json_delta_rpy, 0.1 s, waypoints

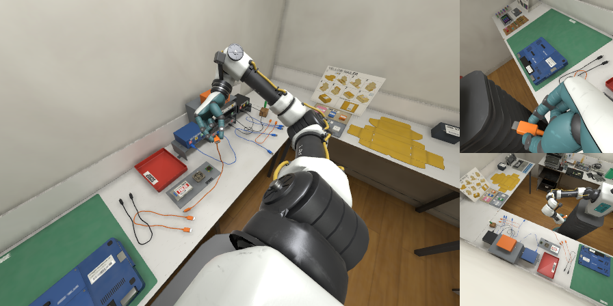R 296 -292 440, -74 40 -54, 59 76 -26, 7, tips 15 28 124, 17 55 125, 6 45 63, -10 43 56, -22 42 50. Base. Head -50 48. Camera 42 -62 749, 43 -51 -74, -76 -64 0

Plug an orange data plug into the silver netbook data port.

{"arm": {"position": {"x": -0.7, "y": -3.2, "z": 0.0}, "rotation": {"roll": 0.1, "pitch": 0.0, "yaw": 0.0}, "grip": 0.00, "thumb": {"thumb_x": 1.6, "thumb_y": 10.6, "thumb_z": -2.7}, "index": {"index_x": 1.5, "index_y": -10.4, "index_z": -3.9}, "middle": {"middle_x": 0.0, "middle_y": -0.1, "middle_z": 0.0}, "ring": {"ring_x": -0.2, "ring_y": -0.1, "ring_z": 0.3}, "little": {"little_x": -0.2, "little_y": -0.1, "little_z": -0.3}}, "base": {"forward": 1.1, "left": -72.2, "turn_left": 0.1}, "head": {"pan": 0.2, "tilt": 0.0}}
